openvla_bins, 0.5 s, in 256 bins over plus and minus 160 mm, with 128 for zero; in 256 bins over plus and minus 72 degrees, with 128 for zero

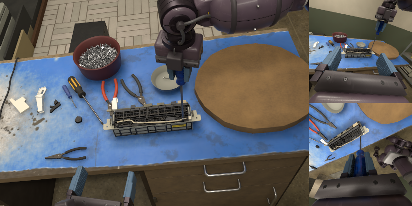R 61 -73 720, 11 58 81, 96 16 -24, 24. L -96 149 609, 16 -81 57, 98 7 -19, 94. Camera 801, -11 -58 -80

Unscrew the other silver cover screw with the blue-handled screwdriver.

126 130 126 118 68 45 0 128 128 128 128 128 128 254
